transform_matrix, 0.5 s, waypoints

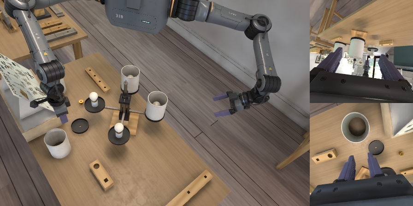R 541 -213 256, -1 0 -100, -74 -68 1, 34. L 312 499 310, 7 -78 -62, 100 9 0, 94. Base. Camera 1064 212 1145, -63 -2 -77, -18 98 12
right matrix: 0.675 -0.738 -0.011 0.541 -0.738 -0.675 0.001 -0.213 -0.008 0.007 -1.000 0.256; gripper: 0.034
left matrix: -0.054 0.996 0.070 0.312 0.618 0.088 -0.781 0.499 -0.784 0.000 -0.621 0.310; gripper: 0.094
base: 0.000 0.000 0.000

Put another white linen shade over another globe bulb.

right matrix: 0.570 -0.822 -0.006 0.549 -0.822 -0.570 -0.003 -0.285 -0.001 0.006 -1.000 0.160
